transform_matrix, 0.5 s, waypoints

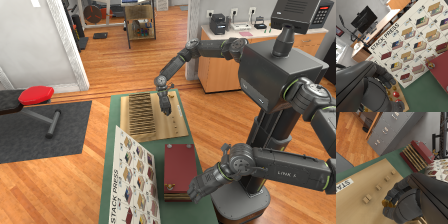R 436 -315 53, 0 0 -100, 5 100 0, 8, tips 12 27 104, 20 46 105, 5 50 105, -8 34 49, -18 34 44. L 541 303 267, 0 0 -100, -99 17 0, 34, tips 12 -16 104, 17 -62 106, 4 -62 105, -11 -63 102, -23 -65 92. Base. Camera 744 572 922, -24 -70 -68, -94 35 -2
right matrix: -0.999 0.046 0.000 0.436 0.046 0.999 -0.003 -0.315 0.000 -0.003 -1.000 0.053; gripper: 0.008; thumb: 0.012 0.027 0.104; index: 0.020 0.046 0.105; middle: 0.005 0.050 0.105; ring: -0.008 0.034 0.049; little: -0.018 0.034 0.044
left matrix: -0.167 -0.986 -0.002 0.541 -0.986 0.167 -0.002 0.303 0.003 0.002 -1.000 0.267; gripper: 0.034; thumb: 0.012 -0.016 0.104; index: 0.017 -0.062 0.106; middle: 0.004 -0.062 0.105; ring: -0.011 -0.063 0.102; little: -0.023 -0.065 0.092
base: 0.000 0.000 0.000

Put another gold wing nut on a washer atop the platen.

right matrix: -0.999 0.046 -0.001 0.437 0.046 0.999 -0.002 -0.303 0.001 -0.002 -1.000 0.063; gripper: 0.000; thumb: 0.013 0.036 0.101; index: 0.019 0.041 0.103; middle: 0.005 0.046 0.103; ring: -0.008 0.035 0.048; little: -0.018 0.035 0.043
left matrix: -0.167 -0.986 -0.002 0.541 -0.986 0.167 -0.003 0.303 0.003 0.002 -1.000 0.267; index: 0.017 -0.063 0.106; little: -0.023 -0.066 0.091
